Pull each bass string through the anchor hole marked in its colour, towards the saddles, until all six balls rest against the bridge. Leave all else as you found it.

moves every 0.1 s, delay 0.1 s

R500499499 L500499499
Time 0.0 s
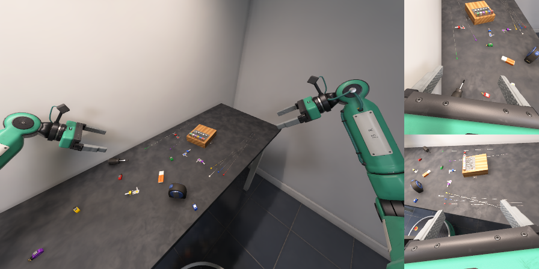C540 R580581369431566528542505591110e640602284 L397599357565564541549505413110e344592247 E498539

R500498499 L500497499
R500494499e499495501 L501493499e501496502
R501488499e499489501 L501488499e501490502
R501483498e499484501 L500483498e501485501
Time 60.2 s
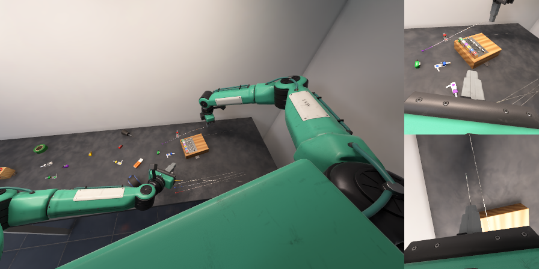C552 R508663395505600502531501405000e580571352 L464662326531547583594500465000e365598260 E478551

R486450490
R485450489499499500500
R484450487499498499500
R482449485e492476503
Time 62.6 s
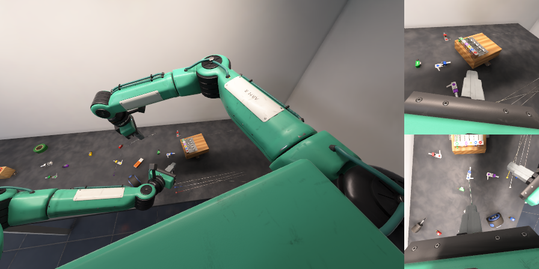C552 R430633343518598510549500413000e511557345 L465662326531547583594500465000e366598261 E478551

R522537509
R527536512
R528536513
R528537513500501500500e518517506
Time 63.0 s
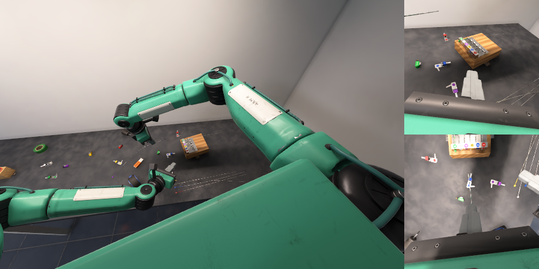C552 R440650348518598510549500413000e519566348 L465662326531547583594500465000e366598261 E478551

R527537513
R526535514500502500500
R522534511
R518530509501502500500
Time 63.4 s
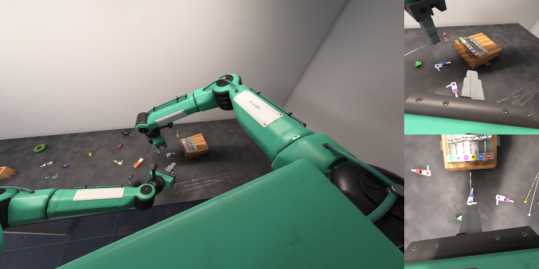C552 R450666354518598509547499412000e526574350 L465662326531547583594500465000e366598261 E478551

R512525505
R507519503500501500500e500511497
R503512501500501501500e498506498
R502507500
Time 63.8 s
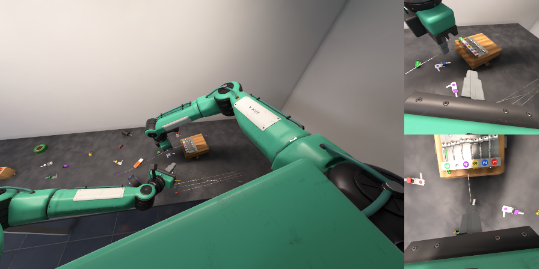C552 R454676356518598509545500411000e527579349 L465662326531547583594500465000e366598261 E478551

hold
hold
hold
hold
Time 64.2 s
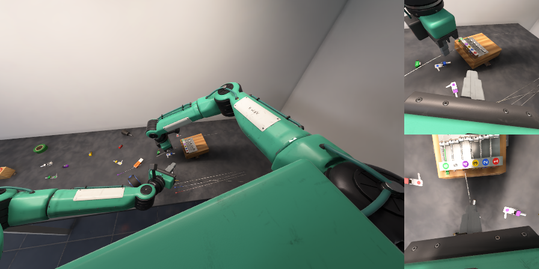C552 R454676356518598509545500411000e527579349 L465662326531547583594500465000e366598261 E478551

hold
hold
hold
hold
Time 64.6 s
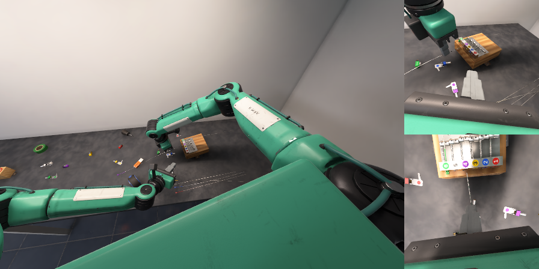C552 R454676356518598509545500411000e527579349 L465662326531547583594500465000e366598261 E478551

hold
hold
hold
hold
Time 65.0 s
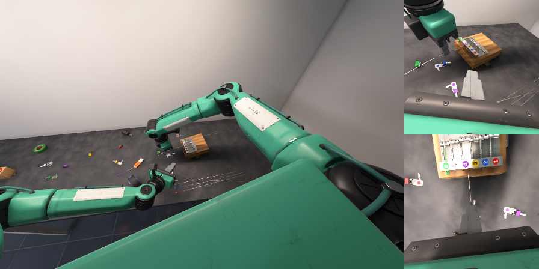C552 R454676356518598509545500411000e527579349 L465662326531547583594500465000e366598261 E478551

hold
hold
hold
hold
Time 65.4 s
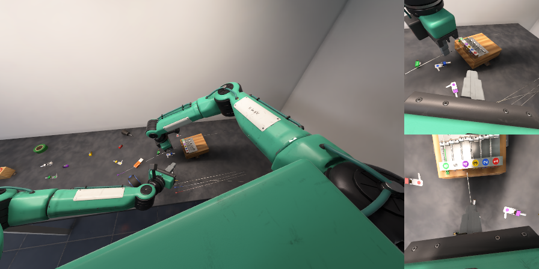C552 R454676356518598509545500411000e527579349 L465662326531547583594500465000e366598261 E478551

hold
hold
hold
hold
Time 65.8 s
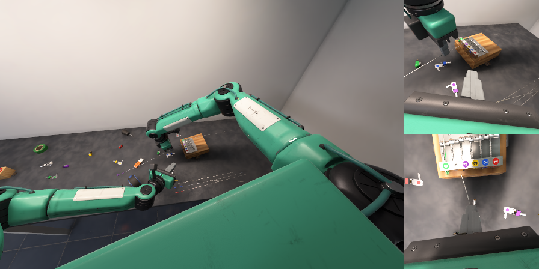C552 R454676356518598509545500411000e527579349 L465662326531547583594500465000e366598261 E478551

hold
hold
hold
hold
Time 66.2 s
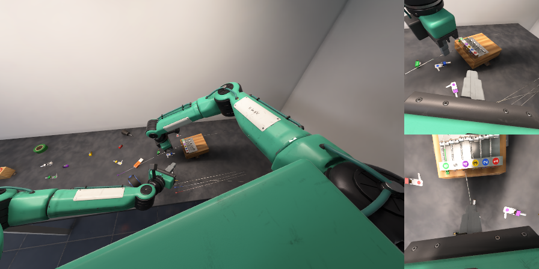C552 R454676356518598509545500411000e527579349 L465662326531547583594500465000e366598261 E478551

hold
hold
hold
hold
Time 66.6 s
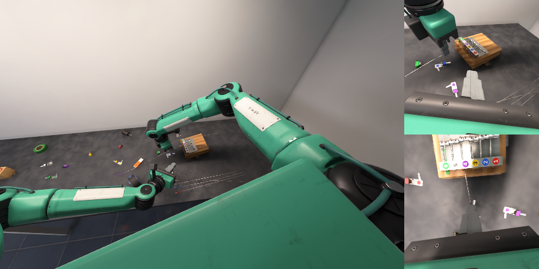C552 R454676356518598509545500411000e527579349 L465662326531547583594500465000e366598261 E478551

hold
hold
hold
hold
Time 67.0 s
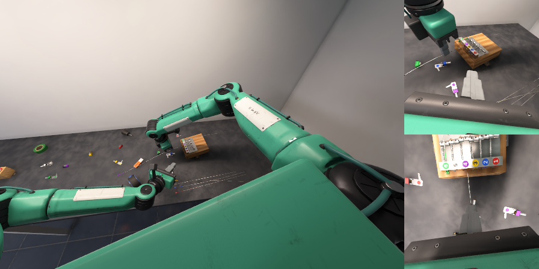C552 R454676356518598509545500411000e527579349 L465662326531547583594500465000e366598261 E478551

hold
hold
hold
hold
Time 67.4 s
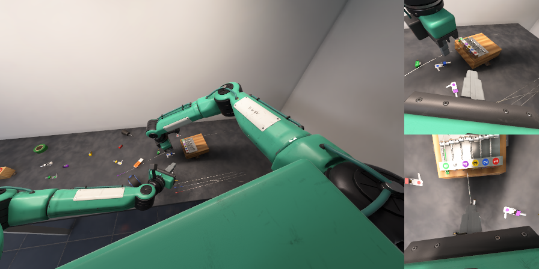C552 R454676356518598509545500411000e527579349 L465662326531547583594500465000e366598261 E478551

hold
hold
hold
hold
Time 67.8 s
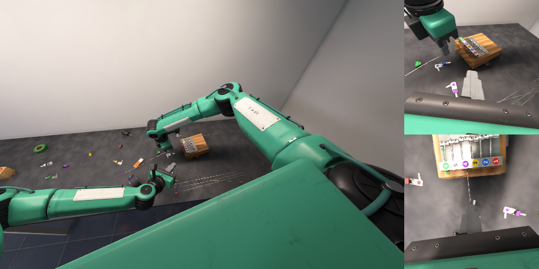C552 R454676356518598509545500411000e527579349 L465662326531547583594500465000e366598261 E478551

hold
hold
hold
hold
